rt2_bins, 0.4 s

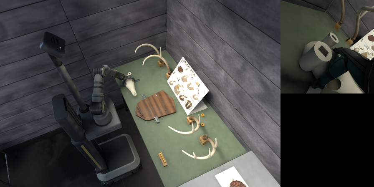R 393 389 14, -1 0 -100, 100 1 -1, 81, tips 14 -11 102, 18 97 98, 4 98 100. Base. Camera 151 -884 1460, 16 59 -79, 92 -38 -9

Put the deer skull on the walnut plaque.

0 128 128 164 128 128 128 18 127 132 128 128 124 129 128 123 131 128 128 128
